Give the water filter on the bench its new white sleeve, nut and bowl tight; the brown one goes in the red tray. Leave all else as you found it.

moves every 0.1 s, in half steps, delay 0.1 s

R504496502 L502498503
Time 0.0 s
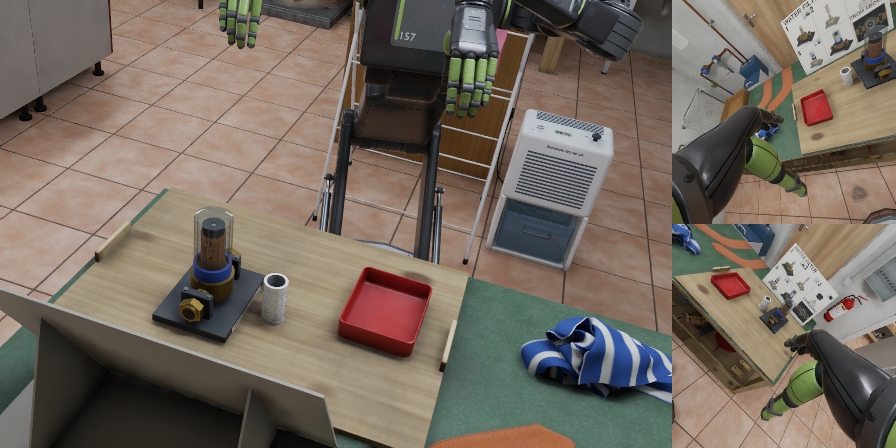C535 R475618556500600501496501400096t515488623i521606624m504606625r487607622l472604602e433609628 L560618512500600501504499600096t515512623i521394624m504394625r487393622l472396602e633596549

R504492502e499496498 L502492503
R501478502e499486496 L501478502e497480500
R503462500e500466500 L503462500e497466500
R503452500e500448507 L504454502e497456500
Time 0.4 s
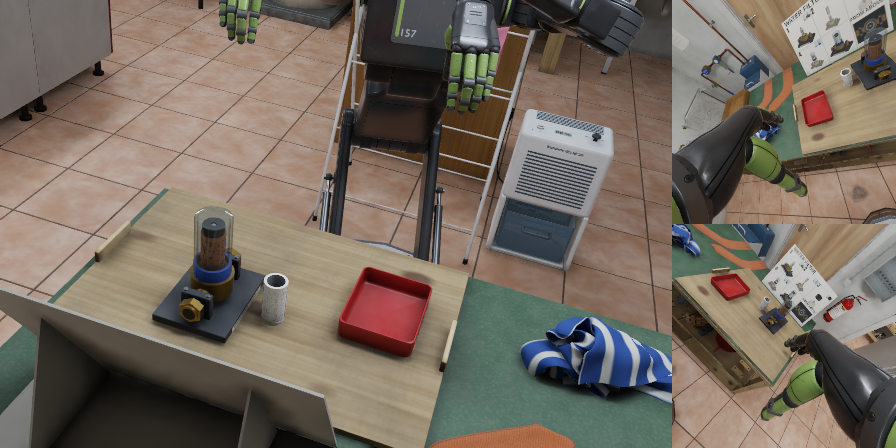C535 R475615556500600501496501400096t515488623i521606624m504606625r487607622l472604602e433607629 L560615512500600501504499600096t515512623i521394624m504394625r487393622l472396602e633594549

R504450502e500446507 L502452503e498456501
R504458502e499466496 L502460503e497462500
R503474500e498494484 L502474503e499474498
Re499506488 Le500490500
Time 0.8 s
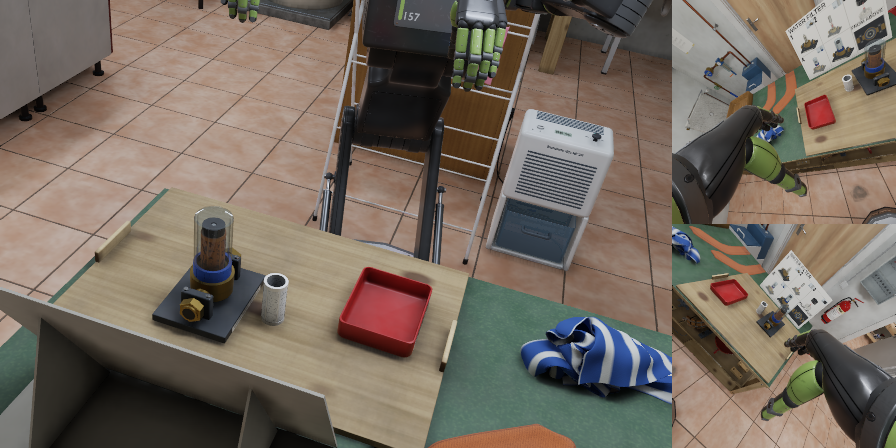C535 R475605556500600501496501400096t515488623i521606624m504606625r487607622l472604602e434596630 L560605512500600501504499600096t515512623i521394624m504394625r487393622l472396602e633585549

hold
hold
hold
hold
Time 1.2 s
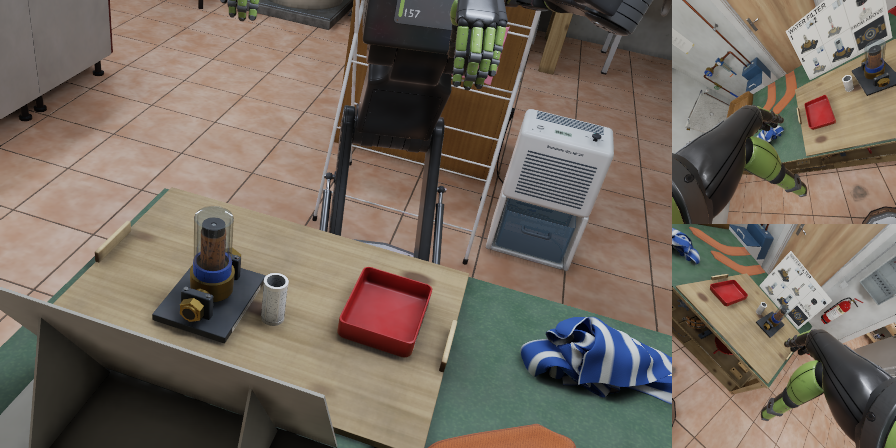C535 R475605555500600501496501400096t515488623i521606624m504606625r487607622l472604602e433596628 L560605512500600501504499600096t515512623i521394624m504394625r487393622l472396602e633584549

L503498500 B501499503
B505498513
B512496528
B518493543
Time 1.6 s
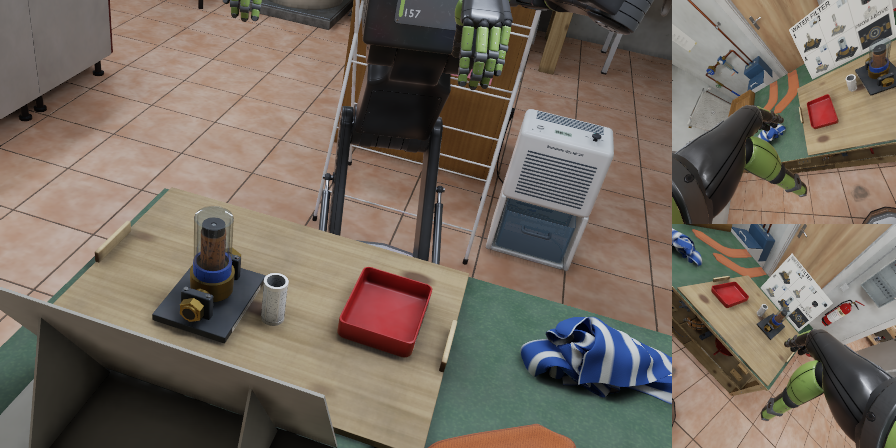C535 R476605552500600500499500400096t515488623i521606624m504606625r487607622l472604602e433596625 L563605511500600500501500600096t515512623i521394624m504394625r487393622l472396602e634583549

B523491554
B527491563
B529490568
B529490570
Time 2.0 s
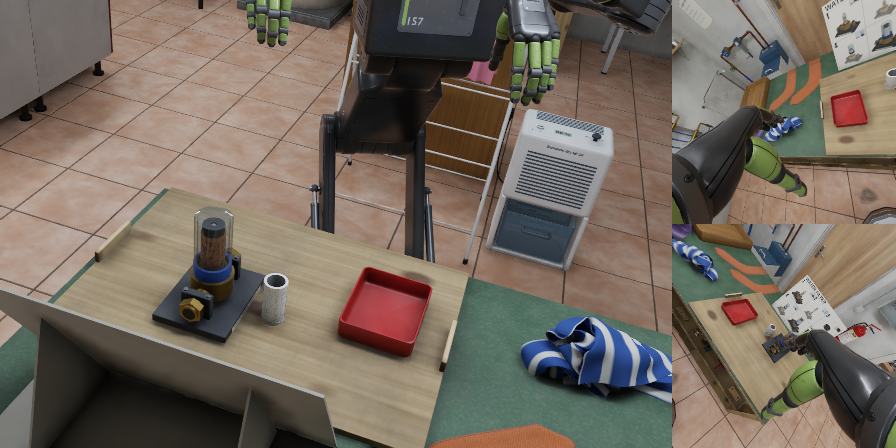C535 R488605526500600501516501401096t515488623i521606624m504606625r487607622l472604602e433596594 L581605500500600501484499599096t515512623i521394624m504394625r487393622l472396602e644583551

B528490568
B526491563
B522492552
R501496506 L499496506 B517494540
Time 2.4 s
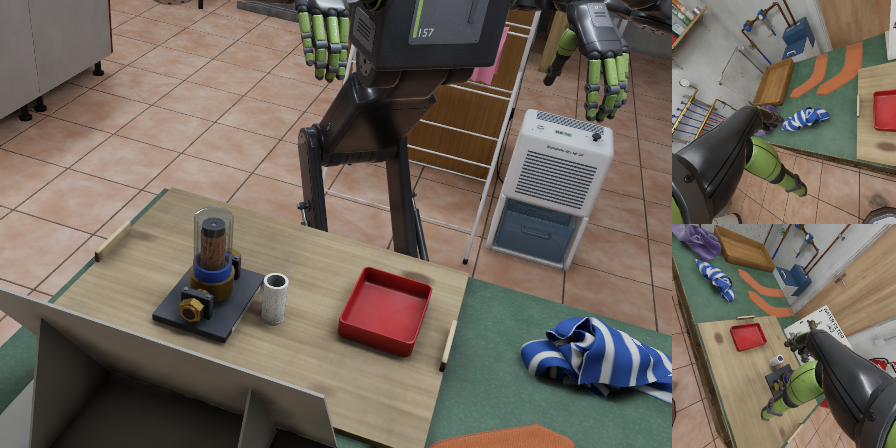C535 R509605500499600501536501407096t515488623i521606624m504606625r487607622l472604602e441596555 L604605493500600501464499593096t515512623i521394624m504394625r487393622l472396602e656584556

B511496527
B505498512
hold
hold
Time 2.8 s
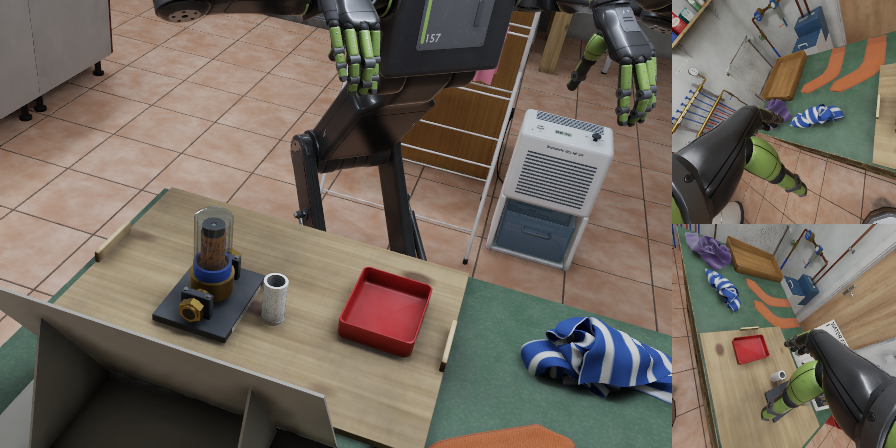C535 R517605493499600501542501409096t515488623i521606624m504606625r487607622l472604602e447597539 L612605492500600501458499591096t515512623i521394624m504394625r487393622l472396602e661583559

hold
hold
hold
hold
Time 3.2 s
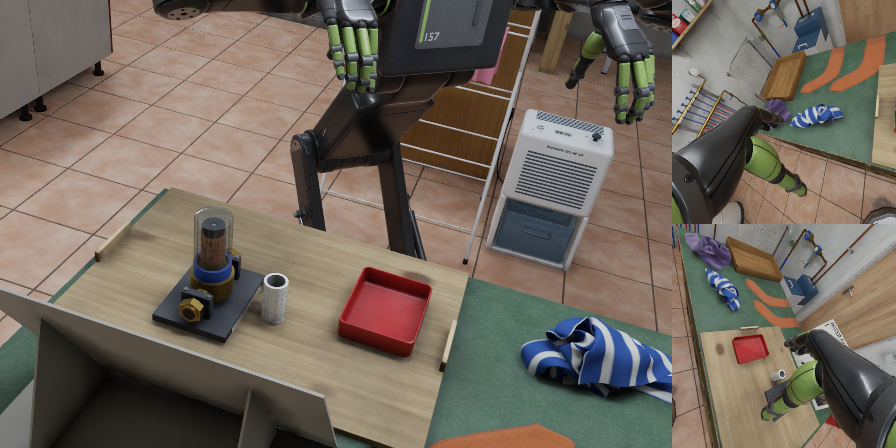C535 R516605493499600501542501409096t515488623i521606624m504606625r487607622l472604602e446597539 L612605493500600501458499591096t515512623i521394624m504394625r487393622l472396602e660583558

hold
hold
E494507
E477528
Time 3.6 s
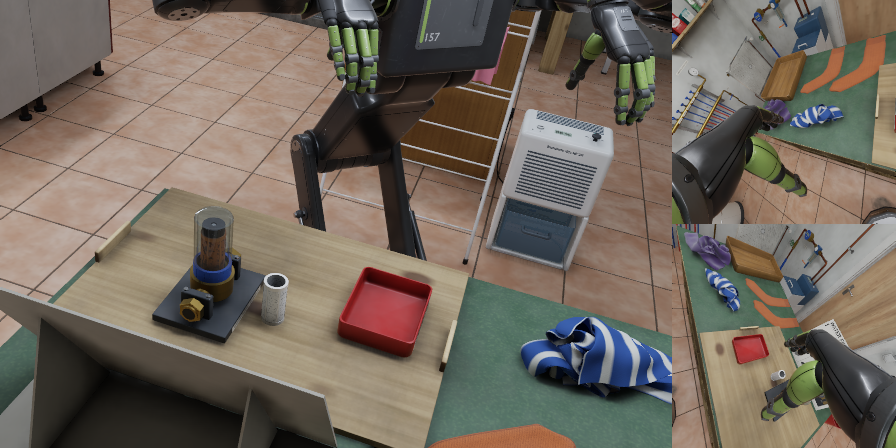C535 R516605493499600501542501409096t515488623i521606624m504606625r487607622l472604602e446597539 L612605493500600501458499591096t515512623i521394624m504394625r487393622l472396602e660583558

E455556
E440574
E442572
E461549
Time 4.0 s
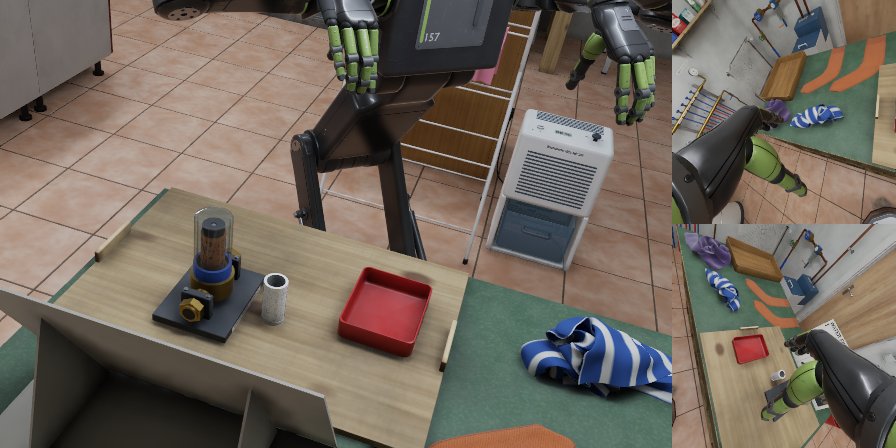C535 R516605493499600501542501409096t515488623i521606624m504606625r487607622l472604602e446597539 L612605493500600501458499591096t515512623i521394624m504394625r487393622l472396602e660583558

hold
hold
hold
hold
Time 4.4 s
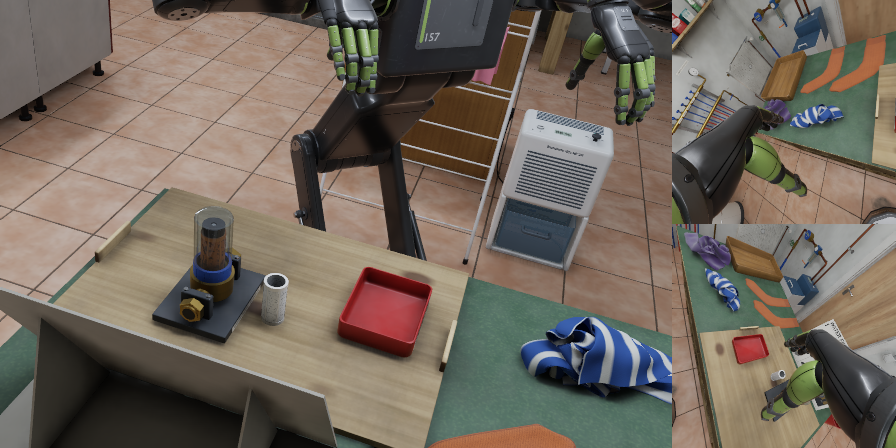C535 R516605493499600501542501409096t515488623i521606624m504606625r487607622l472604602e446597539 L612605493500600501458499591096t515512623i521394624m504394625r487393622l472396602e660583558

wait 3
Rr500499500
Ri501500500m501500500r500480501l501492504
Ri502500500m502500500r501448487l503463506
Ri502500500r502439457l507439486
Rr502461448l506449460
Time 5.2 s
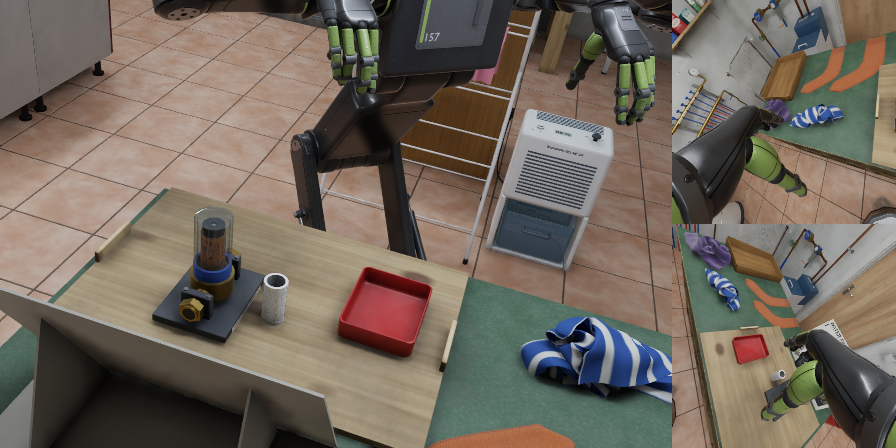C535 R516605493499600501542501409096t515488623i523605624m505606625r488565615l474577609e446597539 L612605493500600501458499591096t515512623i521394624m504394625r487393622l472396602e660583558

Rr502488463l504476457
Rr501499489l500497473
Rr500500498
Rr500500498l500500496
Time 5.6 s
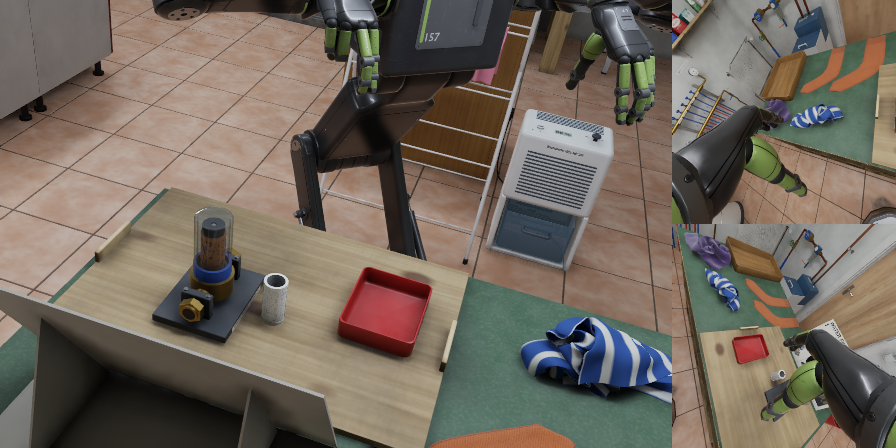C535 R516605493499600501542501409096t515488623i523606624m506606625r490540570l479539562e446597539 L612605493500600501458499591096t515512623i521394624m504394625r487393622l472396602e660583558

R501498502r500500496
R500498500500502500500r500500498
R498496496r500500499
R496496495498504501500
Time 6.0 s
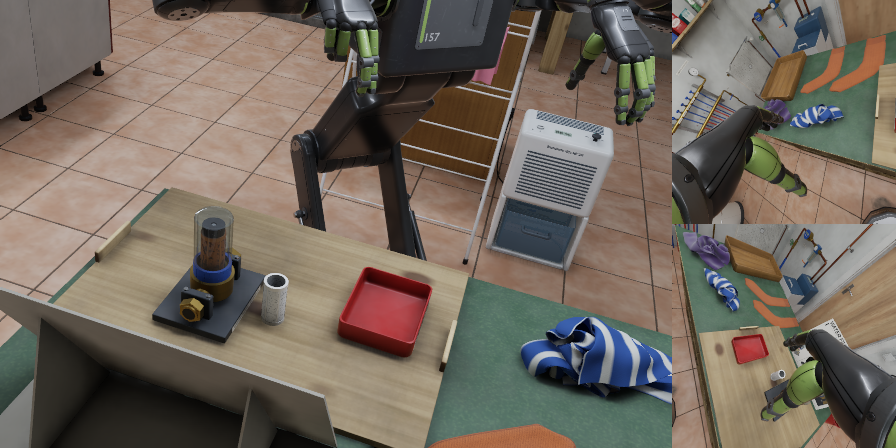C535 R516605493499600501541501409096t515488623i523606624m506606625r490540567l478539560e446597539 L612605493500600501458499591096t515512623i521394624m504394625r487393622l472396602e660583558

R494496492498506501500
R492496488498506501500
R491496486498508501500
R488496484498508501500e499500503
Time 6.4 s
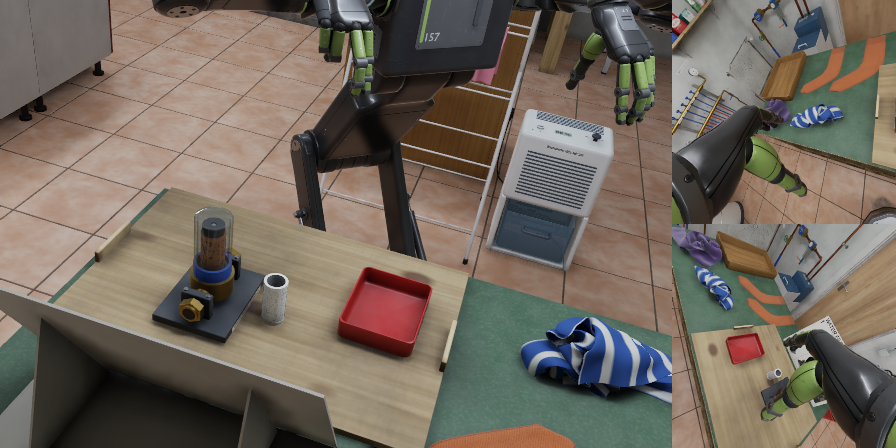C535 R514605490499600500537500407096t515488623i523606624m506606625r490540566l478539560e446596540 L612605493500600501458499591096t515512623i521394624m504394625r487393622l472396602e660583558

R484496481498510501500e500502500
R482498480497512499500e497500504 Le499500498
R478496477497514499500e496496506
R474496477497514499500e493492510
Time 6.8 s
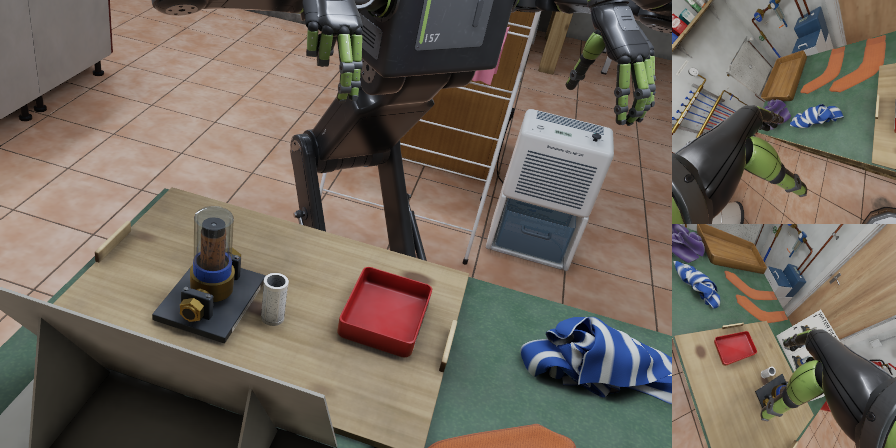C535 R510605485499600499530499404096t515488623i523606624m506606625r490540566l478539560e446595540 L612605493500600501458499591096t515512623i521394624m504394625r487393622l472396602e660584559

R471500476498514501500e493494510
R468500475498516501500e495498509
R467502476498518501500e493496512
R462504476497518499500e492496515
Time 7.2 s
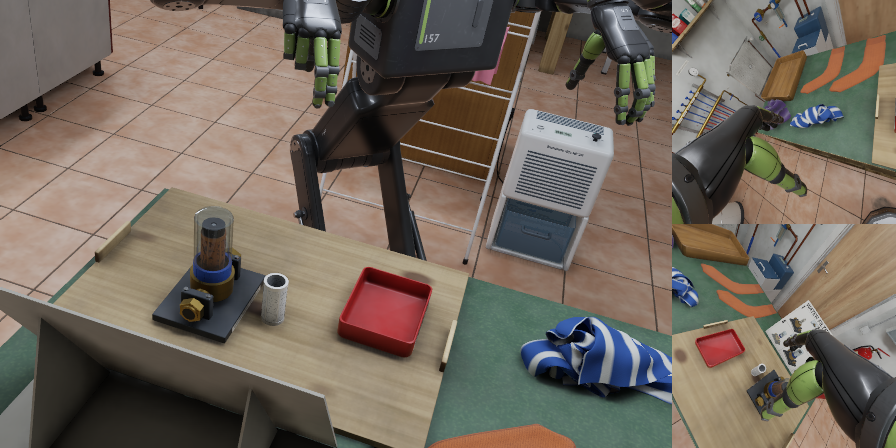C535 R503605479498600498518498402096t515488623i523606624m506606625r490540566l478539560e445594542 L612605493500600501458499591096t515512623i521394624m504394625r487393622l472396602e660584559

R458504476497518499500e494512507 Le499500498
R457508478497518499500e495516504
R457512478498518501500e496514506 Le499502498
R455514479500518500500e494510507
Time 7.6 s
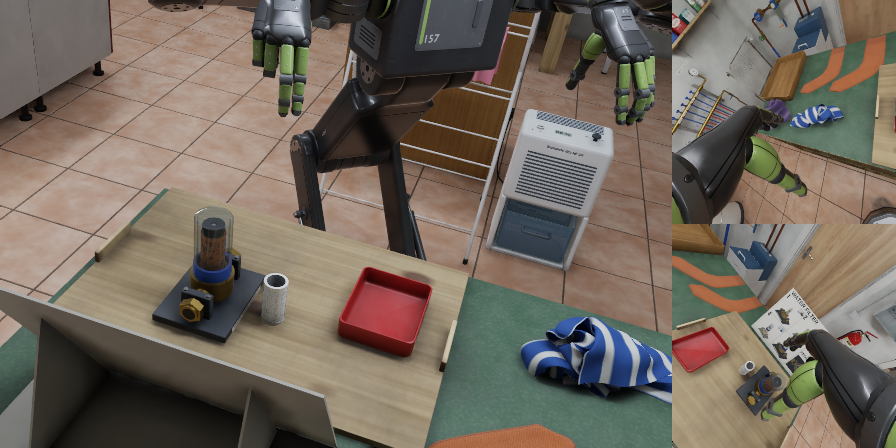C535 R494607473498600497505497400096t515488623i523606624m506606625r490540566l478539560e444596545 L612605493500600501458499591096t515512623i521394624m504394625r487393622l472396602e660584559

R458514480499518498500e495510509 Le499500498
R458520482499516498500e495514509 Le499498498
R459520484499516498500e495512509
R462522485502516499500e498516505 Le499500498
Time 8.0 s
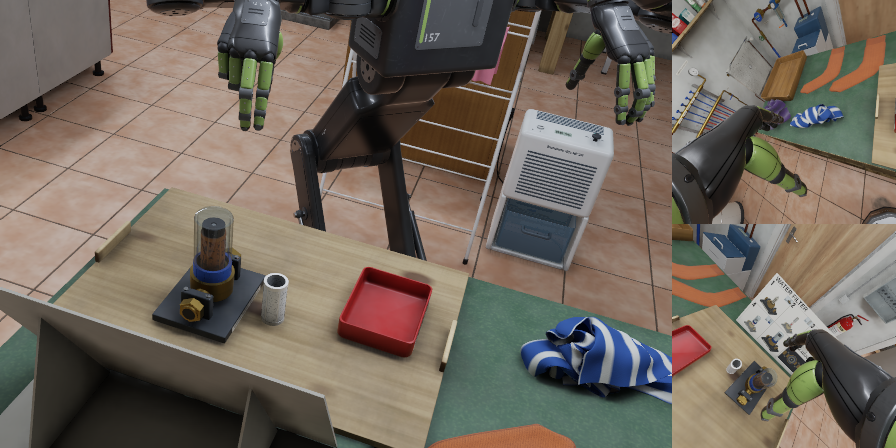C535 R484611468499600497492497400096t515488623i523606624m506606625r490540566l478539560e443598547 L612605493500600501458499591096t515512623i521394624m504394625r487393622l472396602e660584558

R465524488502514499500e500516504
R470522488500512500500e499516503 Le496500497
R471526489502512499500e500516504
R475520490501510497500e503518501
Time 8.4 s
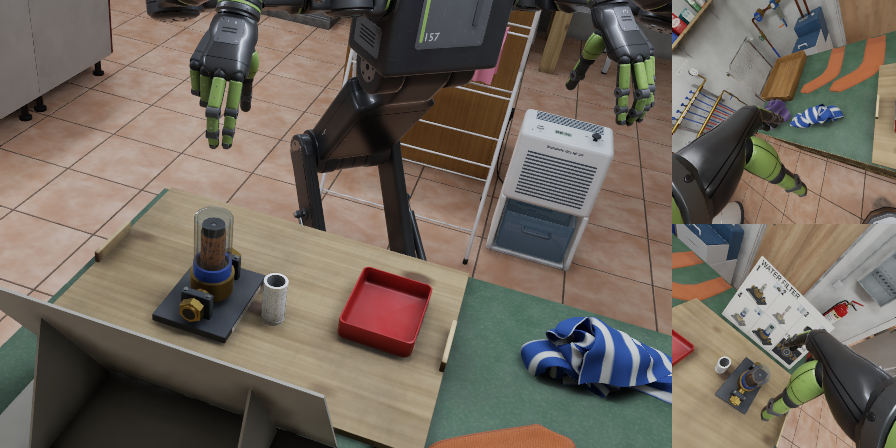C535 R477617464499600498481498402096t515488623i523606624m506606625r490540566l478539560e442602548 L612605493500600501458499591096t515512623i521394624m504394625r487393622l472396602e660584558

R479520492502508499500e502516499
R481520493500508500500e501516502
R487518495500506500500e502512499
R489514496502506499500e500506500
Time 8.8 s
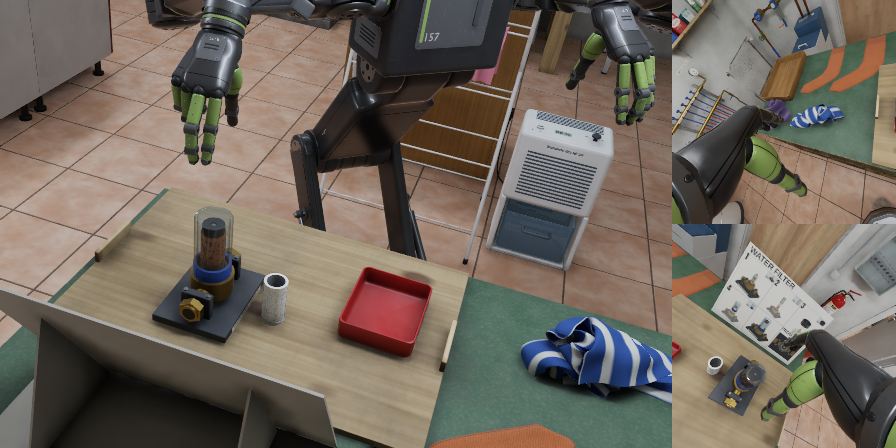C535 R471622462500600499475499403096t515488623i523606624m506606625r490540566l478539560e443605548 L612605493500600501458499591096t515512623i521394624m504394625r487393622l472396602e660584558

R492512497e503506496
R495510498500504500500e503510496
R496504500
R496504502
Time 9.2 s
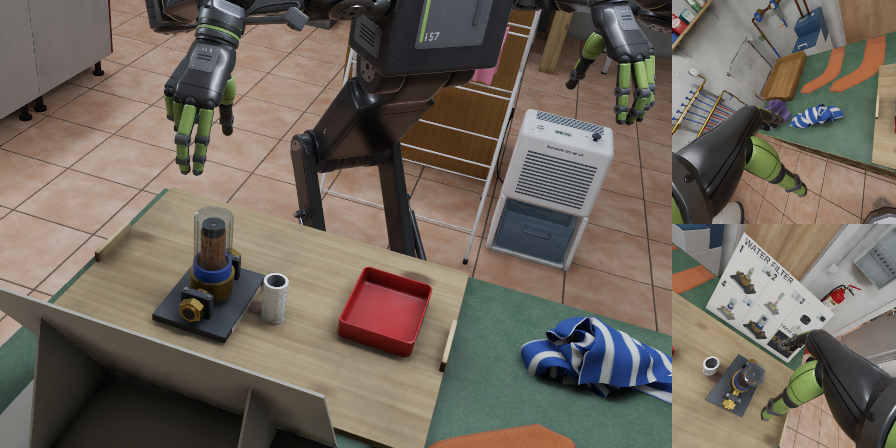C535 R469624461500600500471500404096t515488623i523606624m506606625r490540566l478539560e443607547 L612605493500600501458499591096t515512623i521394624m504394625r487393622l472396602e660584558

hold
hold
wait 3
R503494505
hold
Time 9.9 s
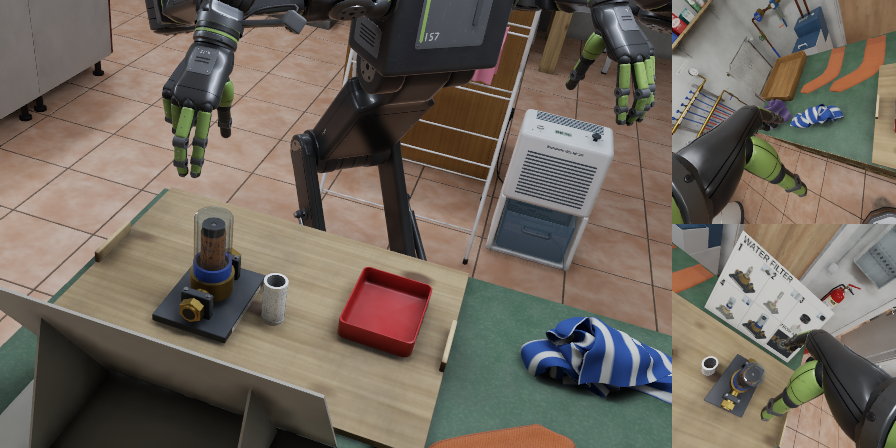C535 R469625461500600500471500404096t515488623i523606624m506606625r490540566l478539560e443608548 L612605493500600501458499591096t515512623i521394624m504394625r487393622l472396602e661584558

R503494505
R502496504
hold
hold
R502508504502532499500t500511501i500485501m500488500
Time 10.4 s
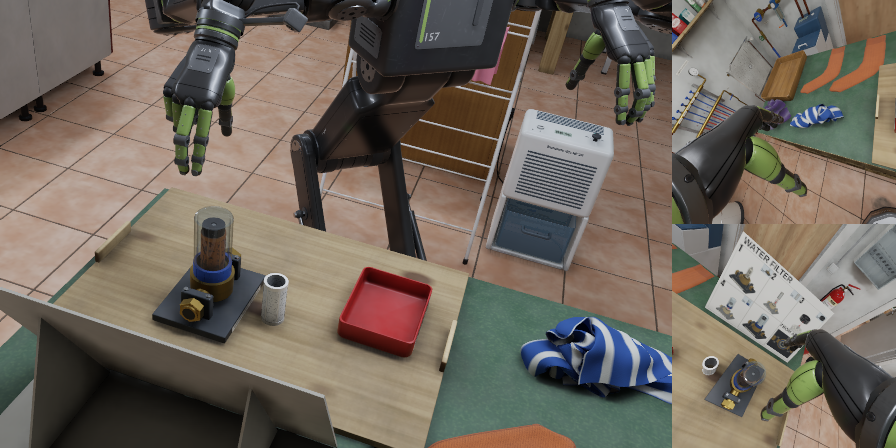C535 R469625461500600500471500404096t515488623i523606624m506606625r490540566l478539560e443607548 L612605493500600501458499591096t515512623i521394624m504394625r487393622l472396602e660584558

R502518504502566499500
R501520502503582501500t500513501i500488500m500488500
R501518502503588501500t500506500m500495500
R501518502503592501500t500505500i501497500m500495500
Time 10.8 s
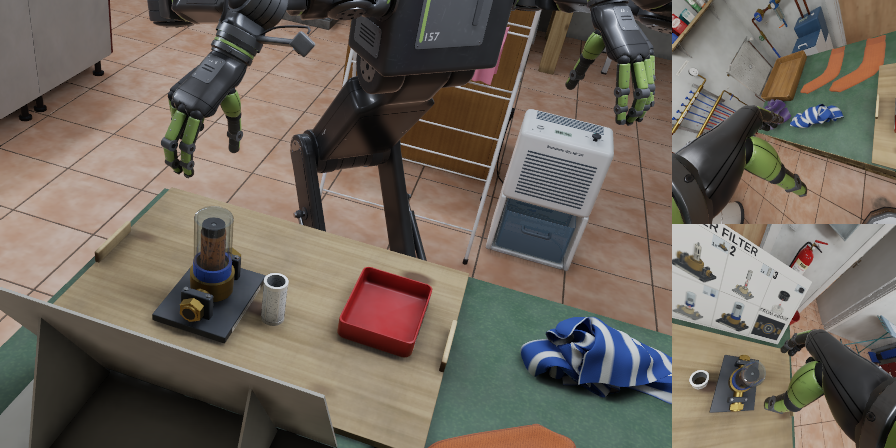C535 R469628461500600500430500429075t515501625i523590625m506593625r490540566l478539560e445602543 L612605493500600501458499591096t515512623i521394624m504394625r487393622l472396602e660584558

R498518501502592499500t500502500i501500500m500499500
R496518502502592499500t500511500i500494500m500495499r500500498l500501499
R497518504503592501500t500503500i500499500m500497500r500500499e546460443
R502518504503592501500t500511500i499494500m500494500r500500499l501500499e553450444
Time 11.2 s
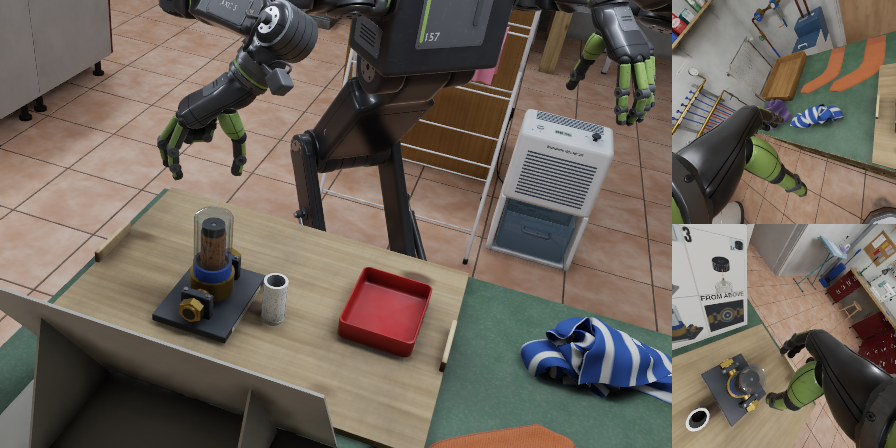C535 R469633461500600500400500491063t515509625i524586625m506588625r490540565l478539559e452593531 L612605493500600501458499591096t515512623i521394624m504394625r487393622l472396602e660584558

R502516504502592499500t500497500i500502500m500500501r500500501l501500500e556448449
R499516503502592499500e558460453
R499518503500586500500e553476457
R499520503500554500500
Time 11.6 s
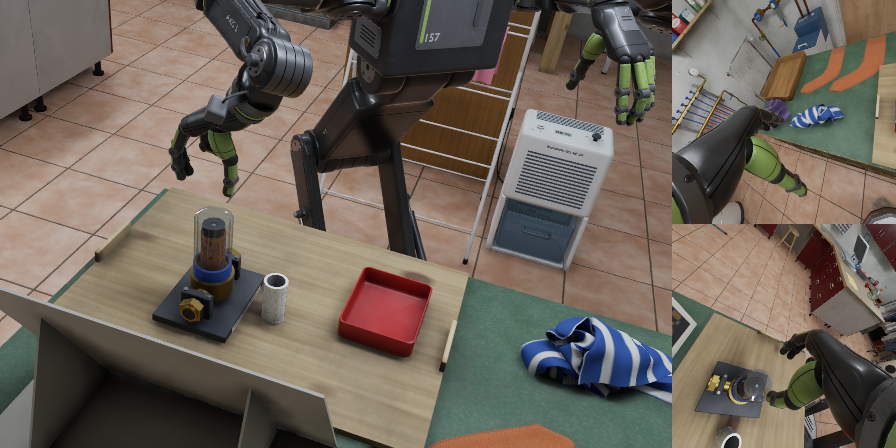C535 R469638461500600500418500557064t515508625i524587625m506587626r490540566l479539559e464583519 L612605493500600501458499591096t515512623i521394624m504394625r487393622l472396602e660584558

R499520503500522500500
R500514504
R502508504
hold
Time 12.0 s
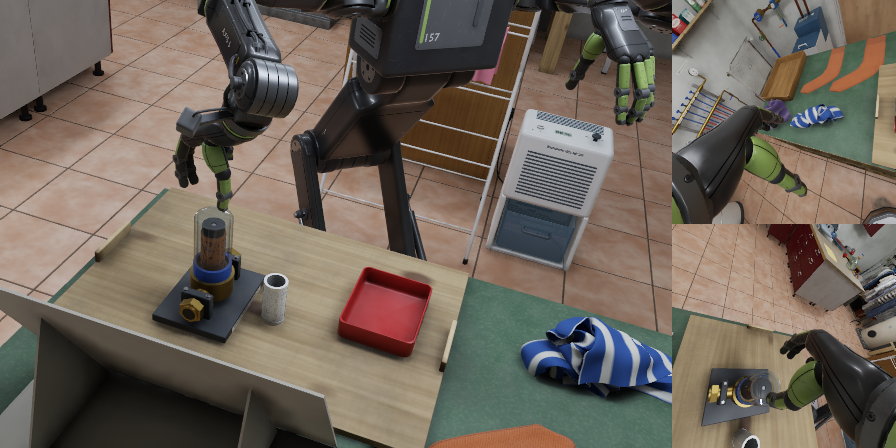C535 R469642461500600500429500571066t515507625i524587625m506587626r490540566l479539559e468583516 L612605493500600501458499591096t515512623i521394624m504394625r487393622l472396602e660584558

hold
hold
hold
R507498497
R515498489
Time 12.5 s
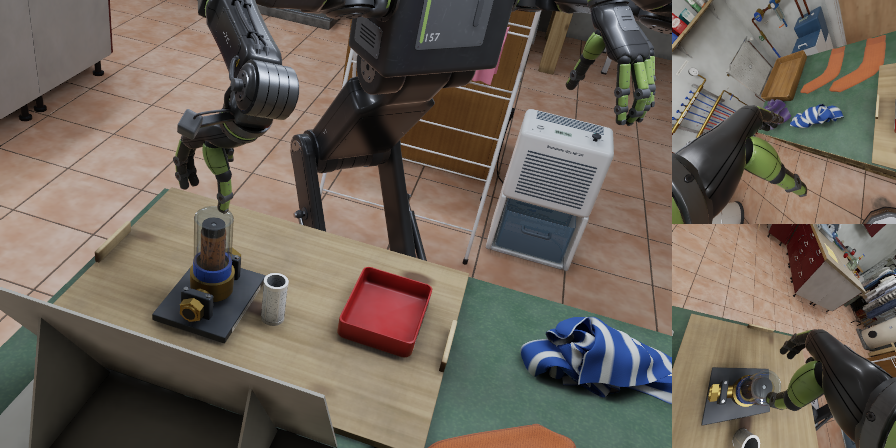C535 R469642461500600500429500570066t515507625i524587625m506587626r490540566l479539559e468583516 L612605493500600501458499591096t515512623i521394624m504394625r487393622l472396602e660584558

R515498489
R513498490
R508498494
R506498499
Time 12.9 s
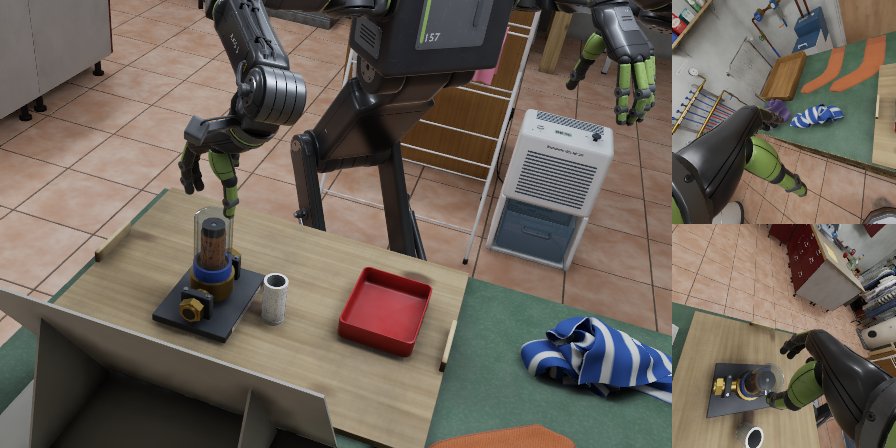C535 R472643458500600500429500570066t515507625i524587625m506587626r490540566l479539559e472583513 L612605493500600501458499591096t515512623i521394624m504394625r487393622l472396602e660584558

hold
R501496502
hold
hold
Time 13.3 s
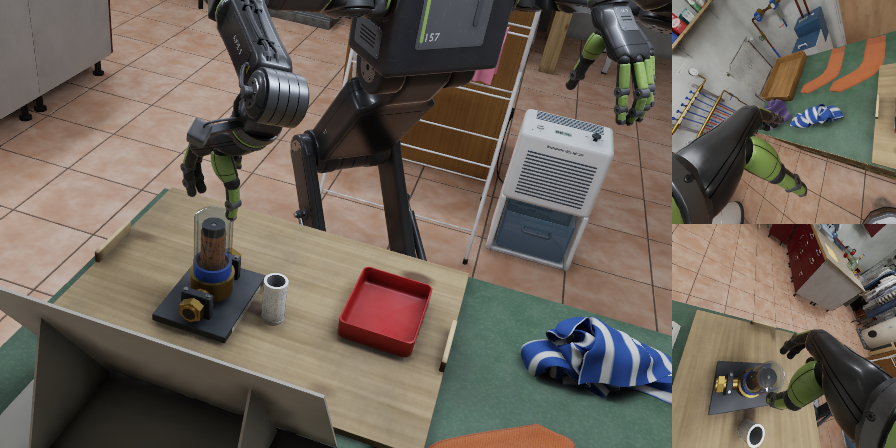C535 R472643457500600500429500570066t515507625i524587625m506587626r490540566l479539559e472583512 L612605493500600501458499591096t515512623i521394624m504394625r487393622l472396602e660584558

R502512504
R502528504
R500538504
R500540504
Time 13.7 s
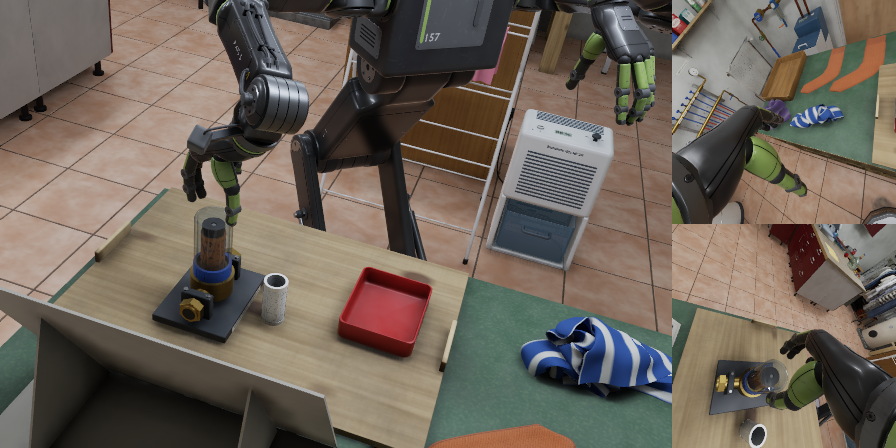C535 R473646457500600500429500570066t515507625i524587625m506587626r490540566l479539559e473584512 L612605493500600501458499591096t515512623i521394624m504394625r487393622l472396602e660584558

R500534504
R501522502t500505500i500494500m500494500
R501512502t500511500i500488500m500488500 L502498504
R502506504498500501500t500511500i500488500m500488499
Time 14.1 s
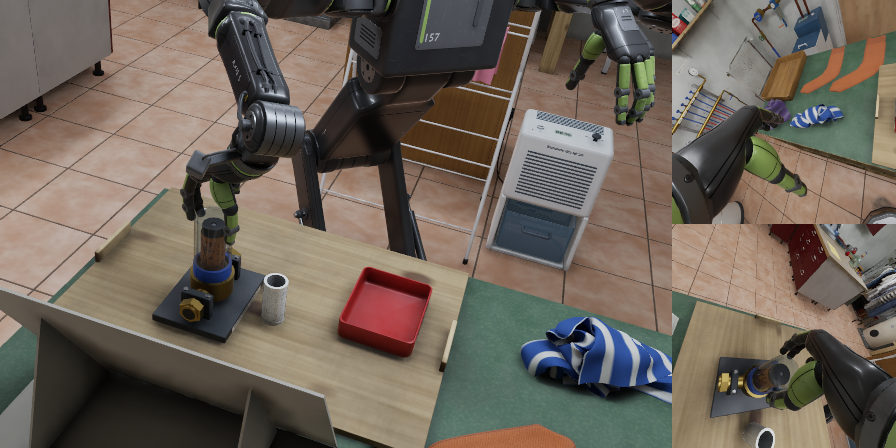C535 R472654457500600500429500570063t515508625i524586625m506586626r490540566l479539559e473587511 L612605493500600501458499591096t515512623i521394624m504394625r487393622l472396602e660584558

Rt500503500i500501500m500500499
Rt501518498i499496499m500495498r500501498l500500499
Rt502535492i498487498m500487496r500500497l500500497
Rt504545486i498480496m500481494r500500497
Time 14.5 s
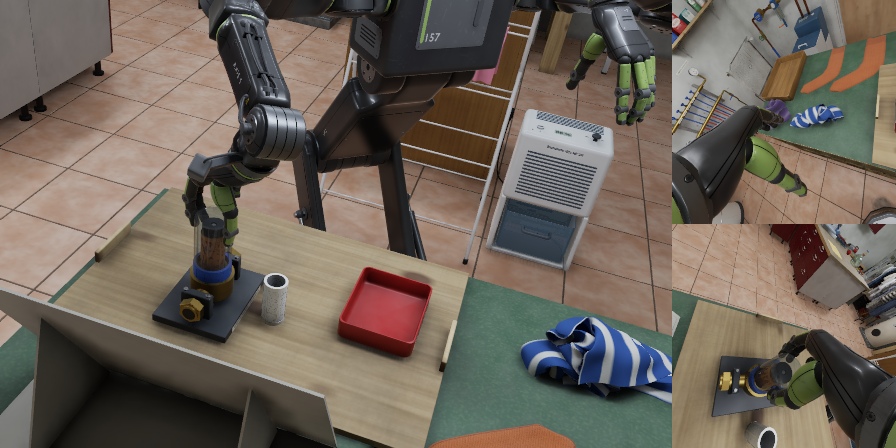C535 R473655457500600499429501570052t515512625i524579625m506579625r490540566l479539559e473587511 L612605493500600501458499591096t515512623i521394624m504394625r487393622l472396602e660584558

Rr500500497l501500497
R499498507501492502500t504547483i498476494m499476492r500500497
R499498507501476502500r500500497l501501498
R499500507500440500500t502545484r500500497l500500498e465510523
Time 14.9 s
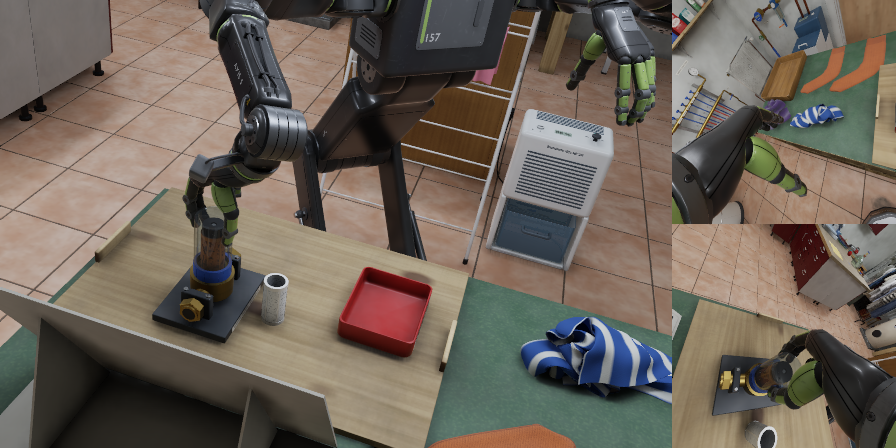C535 R473655456500600499427500568049t516515625i524578625m506578625r490540561l479539555e473587511 L612605492500600501458499591096t515512623i521394624m504394625r487393622l472396602e660584558

R499500507500406500500t499542486i499478495m501479494l500500498
R498500505498392501500t495539488i499479496m502482495r500501497l500500498e433522556
R500500504498386501500t492535490i500482497m501485496l500501498
R503498505498386501500t493533492i499484497m500486496
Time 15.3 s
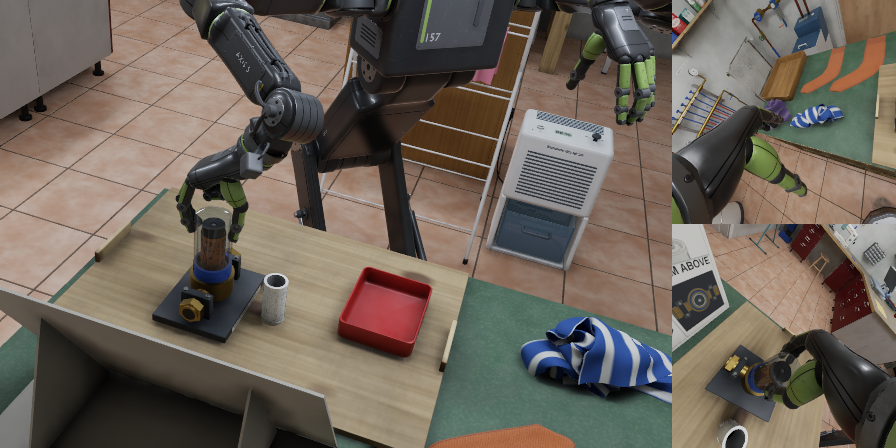C535 R473655457500600499401500515048t521514625i524578625m506577625r491540558l479540553e461590520 L612605493500600501458499591096t515512623i521394624m504394625r487393622l472396602e660584558

R503498507498386501500t494530493i499486498r499501499l500501499
R504498509498386501500t496528494m500486497l500501499
R504496509496386502500t497527494r499501499
R504496509496392500500t499530493i498484497m500483495r500502499
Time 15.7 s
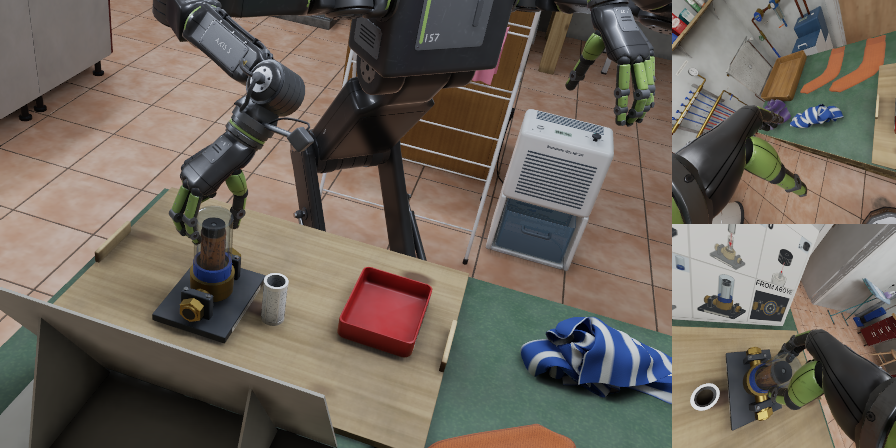C535 R472655456500600500424500435049t515515624i525578626m506579625r490541557l478541551e447599537 L612605492500600501458499591096t515512623i521394624m504394625r487393622l472396602e660584558

R502494508496398500500t501534491i497481496m499479494e473520566
R499492507496408500500t503536490i497479496m499477493e481496549
R499490507496416502500t504537489i497478495m499476492
R498490505496422502500
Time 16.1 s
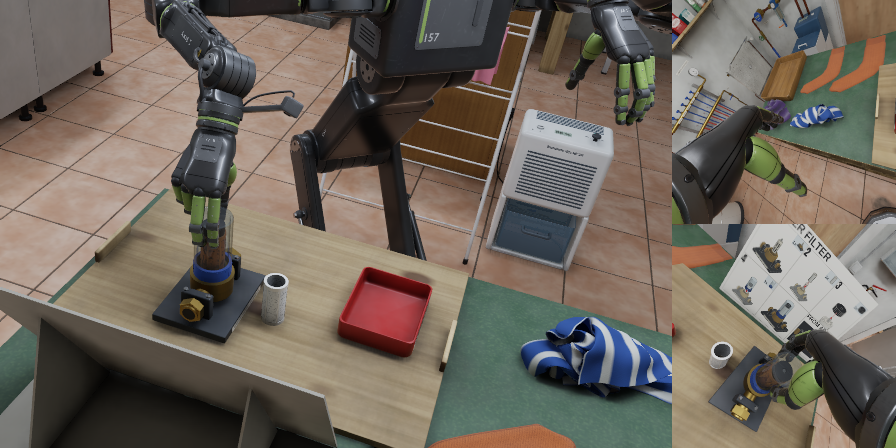C535 R473656457500600501490501401049t513516624i524579626m507580626r490543556l478542551e441604551 L612605492500600501458499591096t515512623i521394624m504394625r487393622l472396602e661584559

R498490505496424500500
R497490504496426500500
R497490504496424500500
R497492504496418500500t503535490m499477493
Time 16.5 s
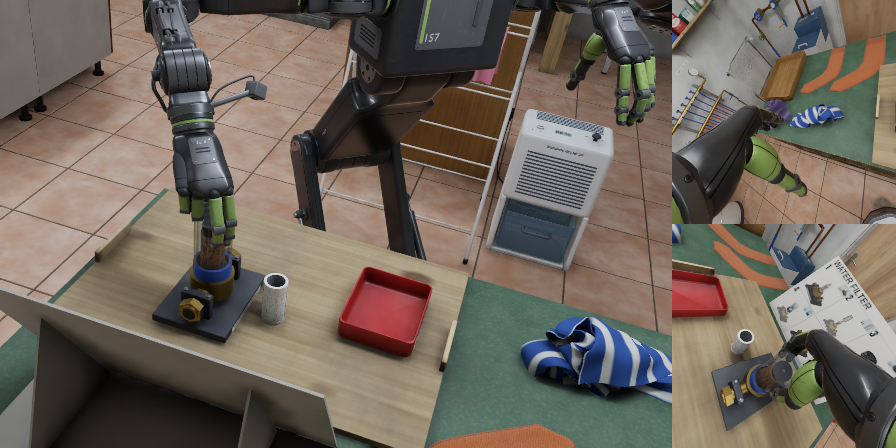C535 R473656457499600501547502412049t514516624i524579626m507580626r490543556l478542551e441604551 L612605492500600501458499591096t515512623i521394624m504394625r487393622l472396602e661584559

R497492504497414499500
R496492502498408501500
R496492502496396502500t504534490i498479495m500478493
R496492502496402500500t501518497i499489498m500488497
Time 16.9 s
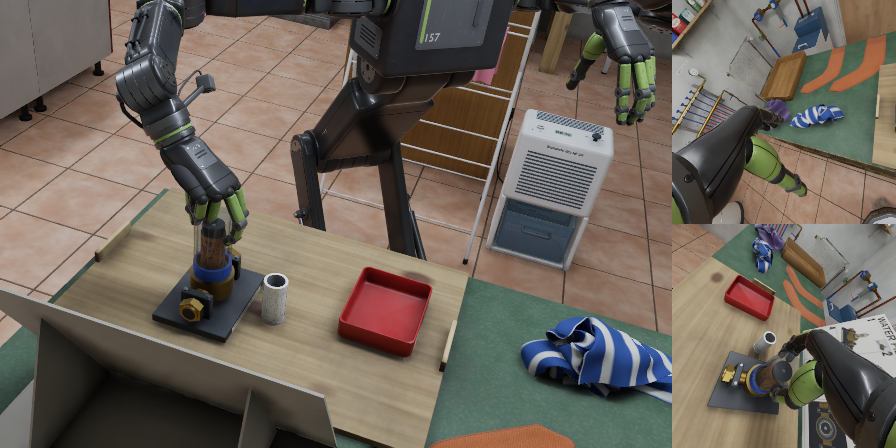C535 R473656457499600501591502459049t514516624i524579626m506580626r490543556l478542551e446600539 L612605493500600501458499591096t515512623i521394624m504394625r487393622l472396602e661584559

R496492502497420499500t499500500i500499500m500499500e565484417
R497492504499448498500t499498500i500502500m500502500e550490441
R499492503500476500500t499496500i500503500m500503500e528494471
R500494504500508500500t499490500i499506500m500507500r500499502l500499501
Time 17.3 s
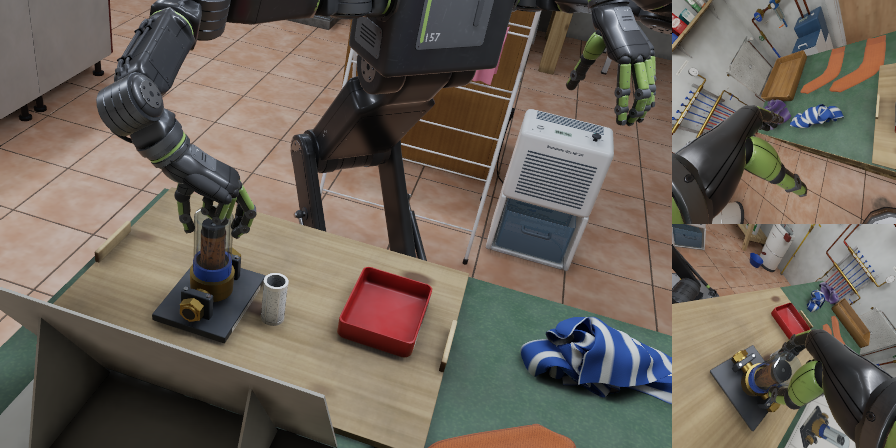C535 R473655457500600500599500516053t515515624i525582626m506583626r490543556l478542551e458597523 L612605492500600501458499591096t515512623i521394624m504394625r487393622l472396602e660584558

R501496506500538500500t500493500i499506500m500506499r500496503l500498505
R501496506500566500500t501497500i499502500m500502499r500499505l500499504
R504494503501588497500i500498500m500497500r500499503l501498504
R504494503501598497500r500501505l501499504
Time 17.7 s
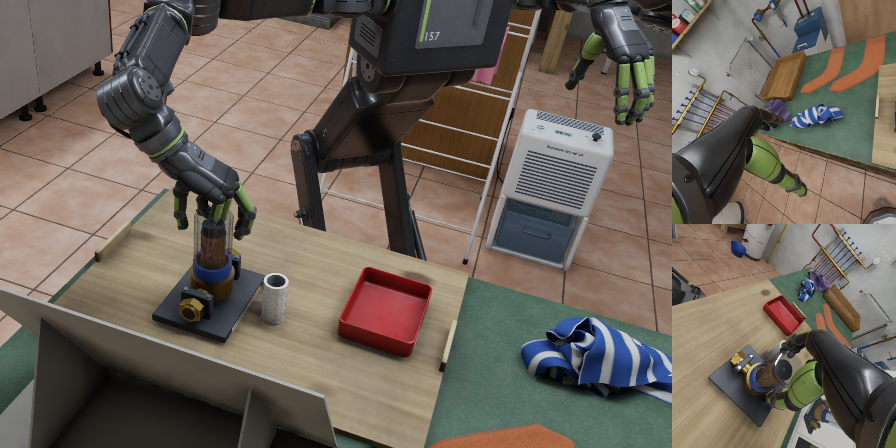C535 R472655457499600500600501491066t514507624i524588626m506589625r490540559l478540554e452598530 L612605493500600501458499591096t515512623i521394624m504394625r487393622l472396602e661584558

R504496505501594497500m500498500l501500504e460530580
R504496505499588498500r500501503
R504496503499582498500r500500502
R505494502499576498500l500500501e490510536
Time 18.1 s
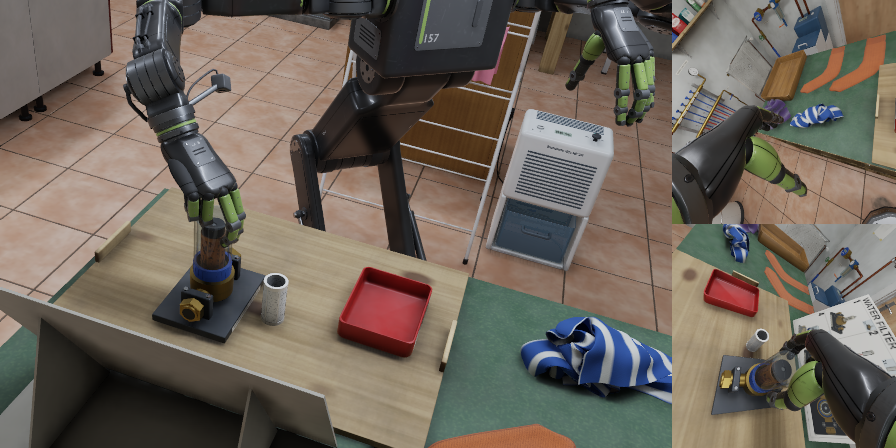C535 R472656457499600501569501427063t515508624i524585626m506586625r490541564l479539559e443603548 L612606493500600501458499591096t515512623i521394624m504394625r487393622l472396602e660584558

R504496505501574497500r500499501
R504496503501576497500r500499501
R502500504502578499500
R502498504502582499500
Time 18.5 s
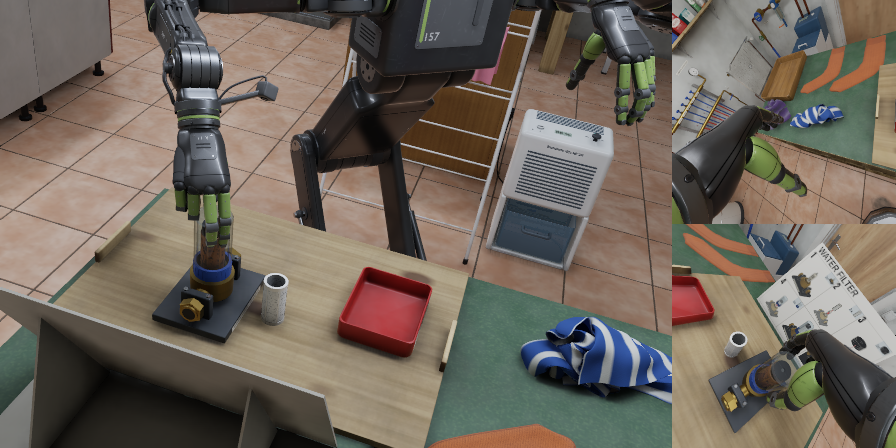C535 R472655457500600500517500402063t515508624i524585626m506586625r490540566l479539560e441604553 L612605493500600501458499591096t515512623i521394624m504394625r487393622l472396602e661584558

R502500504504588498500
R501500502504594500500
R500500500503600501500
R500498500503606501500
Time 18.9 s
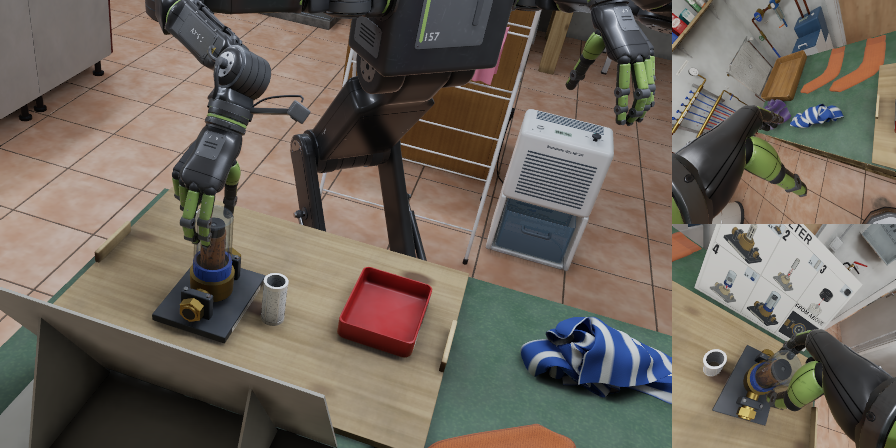C535 R473655457500600500453500412063t515508624i524586626m506586625r490540566l479539560e443601546 L612605493500600501458499591096t515512623i521394624m504394625r487393622l472396602e661584558

R499498503504608500500
R499498503504608500500e558478416 Le497498499
R497498504504608500500
R496494502503608501500
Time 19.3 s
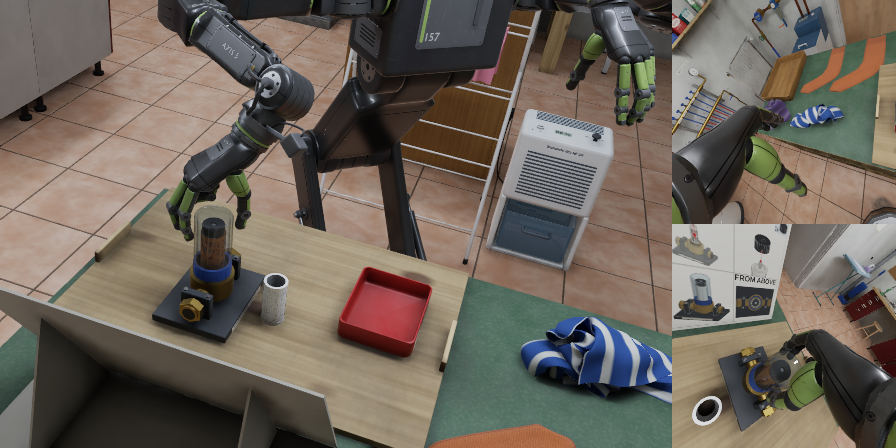C535 R473655457501600499404500473063t515508624i524585626m506586625r490540566l479539560e453598529 L612605492500600501458499591096t515512623i521394624m504394625r487393622l472396602e660584558

R499498503503608501500
R501496502503600501500t500510500i500492500m500490500
R502496504502580499500t500512500i500489500m500488500e548500460
R502496504500558500500t501500500i500494500m500493500
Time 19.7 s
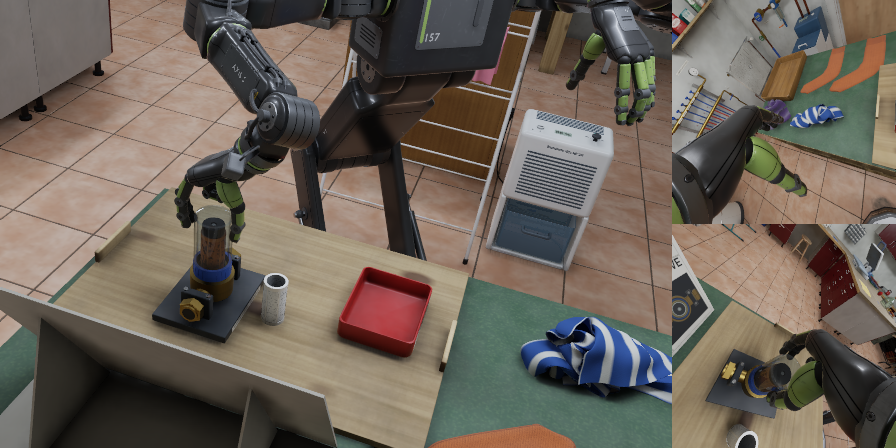C535 R472655457500600500413500550059t514509624i524583626m506583625r490540566l479539560e466597515 L612605492500600501458499591096t515512623i521394624m504394625r487393622l472396602e660583559

R497496504500528500500t502509499i499501499m500500499r500500499l500500499
R497496504500500500500t503528495i499493498m500492496r500500497l500500497
R500496504500472500500t505545487i498483496m499484494e492492506
R498496505500446500500t505545486i498482496m499482494r500500497l501500497
